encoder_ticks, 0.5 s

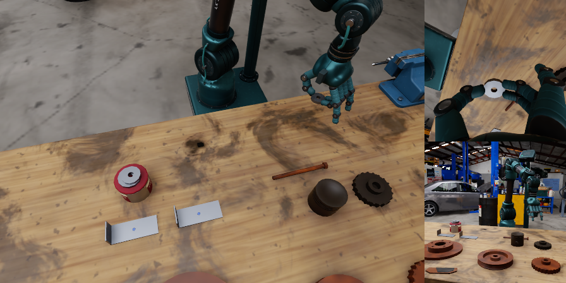R joints -35 4 119 0 57 6, 341 229 1029, 0 1 -100, 87 49 1, 29, tips 0 -28 129, 35 78 145, 12 19 131, -12 21 131, -35 78 145. Camera 775 -200 1544, -57 14 -81, 24 97 0
1645,2092,3403,2046,2693,2116,29,0,-28,129,35,78,145,12,19,131,-12,21,131,-35,78,145

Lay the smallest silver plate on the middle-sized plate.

1851,2047,3450,2053,2704,1903,15,0,-11,120,35,78,145,12,5,124,-12,7,124,-35,78,145
